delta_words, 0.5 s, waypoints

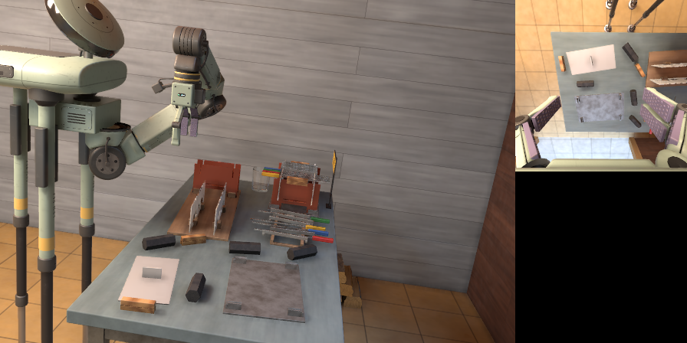R -161 287 1285, 0 100 0, 11 0 99, 120. Base. Camera 659, 3 26 96, 99 -11 0

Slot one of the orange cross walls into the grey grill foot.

R right 18 down 27 away 120 ccw 30 close 40 B500500500
